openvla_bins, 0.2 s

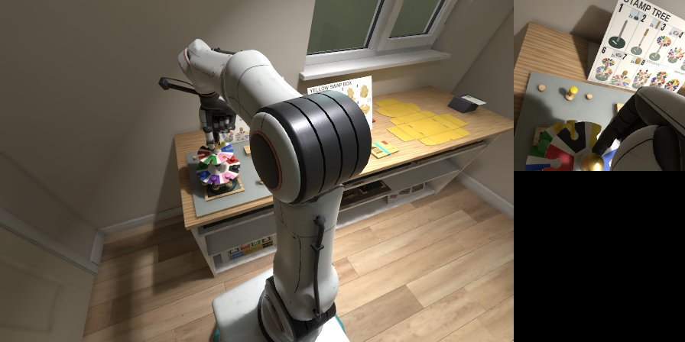R -157 -103 728, -5 88 47, 13 -46 88, 12, tips 21 43 176, 22 89 178, 9 64 89, -14 60 80, -31 60 72. Camera 688, 0 -69 -72

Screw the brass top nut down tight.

129 128 128 128 179 181 0 128 128 128 128 128 128 128 128 128 128 128 128 128 128 128
